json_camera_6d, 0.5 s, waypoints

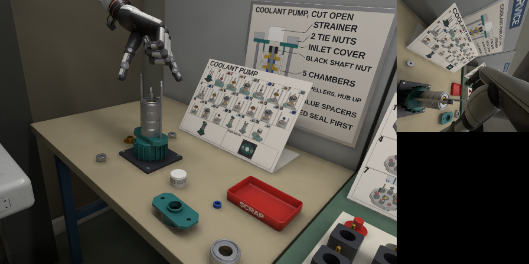R -134 -161 795, 6 98 -18, 98 -2 19, 95, tips 22 -13 176, 22 145 177, 9 62 105, -14 57 94, -30 56 85. Base. Camera 457, 7 -91 -41
{"arm": {"position": [-0.134, -0.161, 0.795], "rotation": [-0.188, 0.192, 0.963, 0.981, -0.019, 0.195], "gripper": 0.095, "thumb": [0.022, -0.013, 0.176], "index": [0.022, 0.145, 0.177], "middle": [0.009, 0.062, 0.105], "ring": [-0.014, 0.057, 0.094], "little": [-0.030, 0.056, 0.085]}, "base": [0.000, 0.000, 0.000]}

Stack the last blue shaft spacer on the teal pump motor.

{"arm": {"position": [-0.132, -0.171, 0.789], "rotation": [-0.185, 0.188, 0.965, 0.981, -0.017, 0.191], "gripper": 0.088, "thumb": [0.021, -0.006, 0.177], "index": [0.022, 0.140, 0.178], "middle": [0.009, 0.062, 0.105], "ring": [-0.014, 0.057, 0.094], "little": [-0.030, 0.055, 0.085]}, "base": [0.000, 0.000, 0.000]}
